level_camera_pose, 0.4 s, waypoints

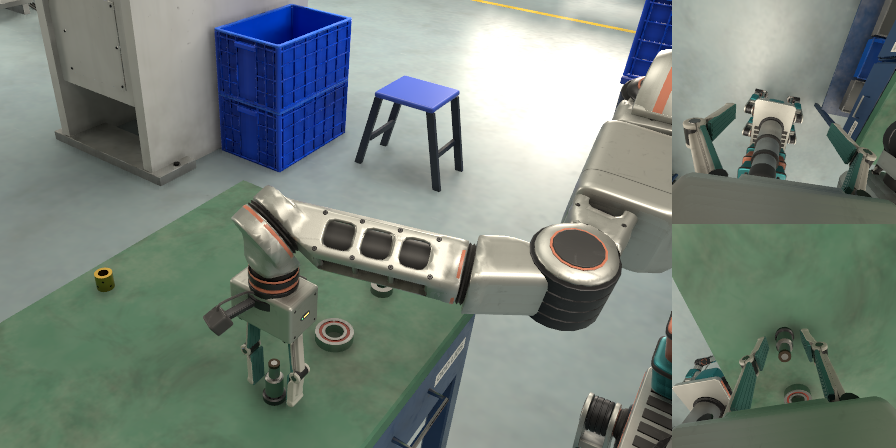R -55 683 620, 0 100 0, -83 0 56, 56. L 499 415 398, 0 100 0, -83 0 56, 144. Camera 718, 3 56 83, 100 -5 0
R486671405500600500417500556056 L625604350500600500417500556144

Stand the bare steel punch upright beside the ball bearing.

R486667405500600500417500556056
